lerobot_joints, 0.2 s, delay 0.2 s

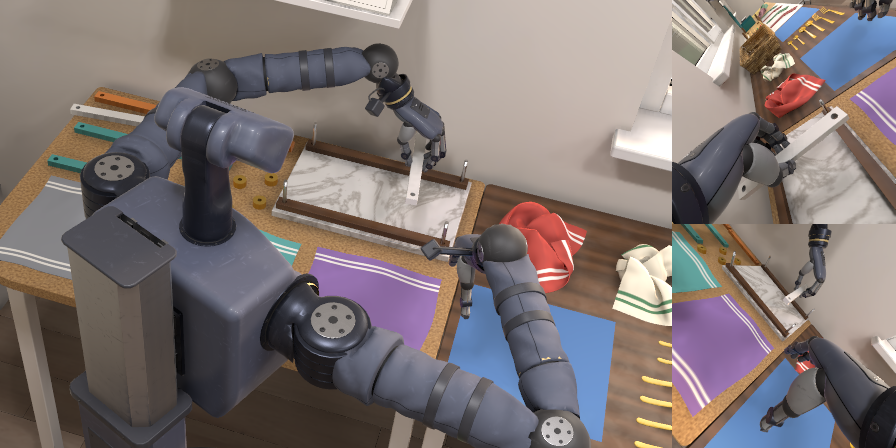R joints 95 83 -81 133 -86 63 -170, 405 -245 932, 0 0 -100, 74 67 0, 96, tips 15 -12 123, 21 106 124, 4 106 125, -13 107 122, -28 104 102. L joints 90 21 -81 68 99 -64 -21, 639 14 911, -1 0 -100, -41 91 0, 16, tips 16 -32 124, 20 -63 125, 4 -62 125, -13 -61 122, -28 -60 110. Torso joints 561. Base. Camera -675 -733 2144, 59 42 -69, 63 -77 8
{"right_j1.pos": 95.1, "right_j2.pos": 82.8, "right_j3.pos": -80.9, "right_j4.pos": 132.9, "right_j5.pos": -86.0, "right_j6.pos": 63.4, "right_j7.pos": -169.9, "right_grip.pos": 100, "right_thumb_x.pos": 15.0, "right_thumb_y.pos": -12.0, "right_thumb_z.pos": 123.1, "right_index_x.pos": 21.1, "right_index_y.pos": 105.6, "right_index_z.pos": 124.2, "right_middle_x.pos": 4.0, "right_middle_y.pos": 106.3, "right_middle_z.pos": 125.3, "right_ring_x.pos": -12.5, "right_ring_y.pos": 106.7, "right_ring_z.pos": 121.6, "right_little_x.pos": -28.1, "right_little_y.pos": 104.4, "right_little_z.pos": 102.2, "left_j1.pos": 89.6, "left_j2.pos": 20.9, "left_j3.pos": -80.8, "left_j4.pos": 67.7, "left_j5.pos": 99.4, "left_j6.pos": -63.7, "left_j7.pos": -21.0, "left_grip.pos": 17, "left_thumb_x.pos": 15.9, "left_thumb_y.pos": -31.8, "left_thumb_z.pos": 123.9, "left_index_x.pos": 20.3, "left_index_y.pos": -63.3, "left_index_z.pos": 125.1, "left_middle_x.pos": 3.9, "left_middle_y.pos": -62.0, "left_middle_z.pos": 125.0, "left_ring_x.pos": -12.6, "left_ring_y.pos": -60.8, "left_ring_z.pos": 121.5, "left_little_x.pos": -27.5, "left_little_y.pos": -59.6, "left_little_z.pos": 109.5, "t1.pos": 561.4, "forward.pos": 0.0, "left.pos": 0.0, "turn_left.pos": 0.0}

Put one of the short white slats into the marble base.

{"right_j1.pos": 95.2, "right_j2.pos": 82.8, "right_j3.pos": -80.9, "right_j4.pos": 132.9, "right_j5.pos": -85.9, "right_j6.pos": 63.4, "right_j7.pos": -169.8, "right_grip.pos": 100, "right_thumb_x.pos": 14.9, "right_thumb_y.pos": -12.0, "right_thumb_z.pos": 123.1, "right_index_x.pos": 21.1, "right_index_y.pos": 105.6, "right_index_z.pos": 124.3, "right_middle_x.pos": 3.9, "right_middle_y.pos": 106.3, "right_middle_z.pos": 125.3, "right_ring_x.pos": -12.6, "right_ring_y.pos": 106.7, "right_ring_z.pos": 121.6, "right_little_x.pos": -28.2, "right_little_y.pos": 104.3, "right_little_z.pos": 102.2, "left_j1.pos": 88.4, "left_j2.pos": 6.2, "left_j3.pos": -77.6, "left_j4.pos": 47.2, "left_j5.pos": 102.2, "left_j6.pos": -67.3, "left_j7.pos": -37.1, "left_grip.pos": 1, "left_thumb_x.pos": 14.5, "left_thumb_y.pos": -58.9, "left_thumb_z.pos": 112.9, "left_index_x.pos": 19.9, "left_index_y.pos": -47.4, "left_index_z.pos": 119.3, "left_middle_x.pos": 4.4, "left_middle_y.pos": -52.4, "left_middle_z.pos": 121.0, "left_ring_x.pos": -12.1, "left_ring_y.pos": -57.0, "left_ring_z.pos": 120.2, "left_little_x.pos": -27.5, "left_little_y.pos": -59.7, "left_little_z.pos": 109.5, "t1.pos": 561.4, "forward.pos": 0.0, "left.pos": 0.0, "turn_left.pos": 0.0}
